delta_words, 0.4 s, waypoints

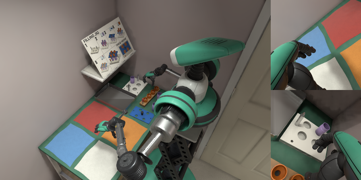R 127 1141 1247, -1 100 -1, -81 0 58, 55, tips 14 12 124, 23 82 125, 7 82 125, -10 40 66, -21 39 59. L -165 1069 704, 1 100 0, 86 0 -51, 96, tips 15 12 123, 21 -106 124, 4 -106 125, -13 -107 122, -28 -104 102. Base. Camera 1273, 1 70 71, 100 -1 0

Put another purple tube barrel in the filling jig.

R right 59 down 4 near 44 tipaway 0t500500500i500499500m500500500r500500500l500500500 L right 0 B500500500
